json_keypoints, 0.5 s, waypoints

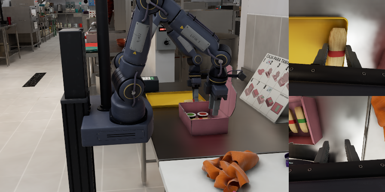R 383 -273 962, 0 26 -97, 1 -97 -26, 35. L 460 264 831, -2 -24 -97, -6 -97 24, 38. Base. Camera -1 -1405 1366, 10 95 -28, 99 -11 -2
{"right": {"points": [383.3, -304.2, 1078.1, 382.9, -246.5, 969.3, 383.4, -299.8, 955.0]}, "left": {"points": [462.2, 293.3, 946.9, 458.2, 235.8, 837.6, 461.8, 292.4, 823.4]}, "base": [0.0, 0.0, 0.000]}

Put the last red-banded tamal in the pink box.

{"right": {"points": [382.9, -304.5, 1078.3, 382.5, -246.7, 969.5, 383.1, -300.0, 955.2]}, "left": {"points": [462.0, 293.8, 1021.1, 458.3, 237.7, 911.5, 461.8, 291.6, 897.9]}, "base": [0.1, 0.0, 0.000]}
